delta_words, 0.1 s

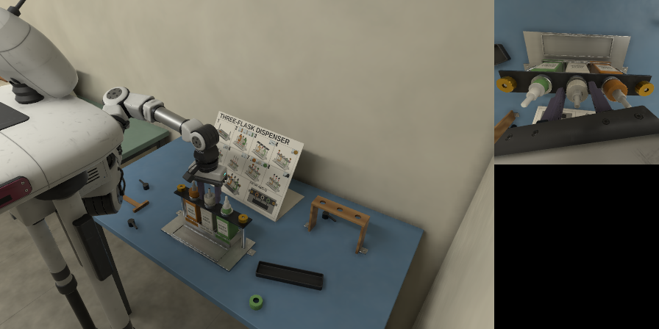R -129 694 846, -1 100 1, -94 -1 35, 45. Base. Camera 852, -1 56 83, 100 1 0

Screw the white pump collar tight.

R right 0 ccw 16 close 5 B500500500
